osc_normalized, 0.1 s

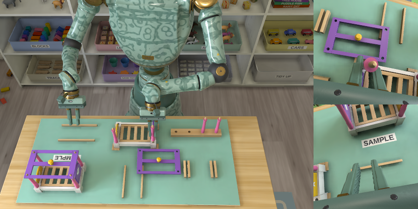R 509 -280 150, 57 9 -82, 14 -99 -1, 23. L 504 80 128, 55 7 -83, 13 -99 0, 12. Base. Camera 1188 224 1273, -59 -11 -80, -15 99 -2

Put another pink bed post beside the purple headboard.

[0.000, 0.000, 0.000, 0.000, 0.000, 0.000, 0.59, 0.000, -0.004, -0.013, 0.000, 0.000, 0.000, 1.00, 0.000, 0.000, 0.000]
